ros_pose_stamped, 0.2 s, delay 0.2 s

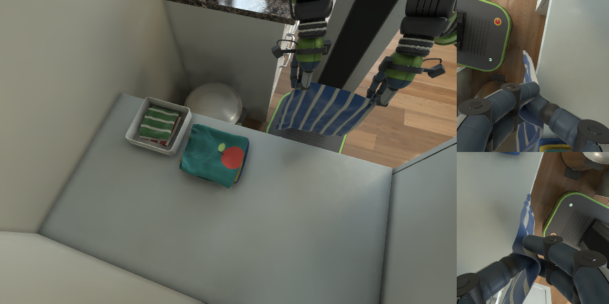R 395 -122 277, 5 3 -100, -86 -50 -6, 0, tips 0 -7 143, 12 -1 144, -12 0 145. L 367 76 278, 5 1 -100, 98 19 5, 0, tips 0 2 144, 12 -2 147, -12 -3 147. Base. Camera 847 -91 831, -32 -20 -93, -43 90 -5
right_pose: {position: {x: 0.3945, y: -0.1215, z: 0.2765}, orientation: {x: -0.866, y: 0.499, z: -0.015, w: 0.024}}
right_gripper: {position: 0.0000}
right_thumb: {thumb_x: 0.0000, thumb_y: -0.0070, thumb_z: 0.1431}
right_index: {index_x: 0.0115, index_y: -0.0005, index_z: 0.1443}
right_middle: {middle_x: -0.0115, middle_y: 0.0000, middle_z: 0.1447}
left_pose: {position: {x: 0.3666, y: 0.0762, z: 0.2780}, orientation: {x: 0.634, y: 0.772, z: 0.020, w: 0.017}}
left_gripper: {position: 0.0000}
left_thumb: {thumb_x: 0.0000, thumb_y: 0.0020, thumb_z: 0.1440}
left_index: {index_x: 0.0115, index_y: -0.0023, index_z: 0.1465}
left_middle: {middle_x: -0.0115, middle_y: -0.0031, middle_z: 0.1473}
base: {forward: 0.0000, left: 0.0000, turn_left: 0.000}

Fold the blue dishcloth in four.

right_pose: {position: {x: 0.3944, y: -0.1215, z: 0.2766}, orientation: {x: -0.866, y: 0.499, z: -0.015, w: 0.024}}
right_thumb: {thumb_x: 0.0000, thumb_y: 0.0177, thumb_z: 0.1276}
right_index: {index_x: 0.0115, index_y: -0.0192, index_z: 0.1332}
right_middle: {middle_x: -0.0115, middle_y: -0.0177, middle_z: 0.1336}
left_pose: {position: {x: 0.3665, y: 0.0762, z: 0.2780}, orientation: {x: 0.635, y: 0.772, z: 0.021, w: 0.017}}
left_gripper: {position: 0.0002}
left_thumb: {thumb_x: 0.0000, thumb_y: -0.0254, thumb_z: 0.1253}
left_index: {index_x: 0.0115, index_y: 0.0207, index_z: 0.1326}
left_middle: {middle_x: -0.0115, middle_y: 0.0212, middle_z: 0.1328}
base: {forward: -0.0002, left: 0.0000, turn_left: 0.000}
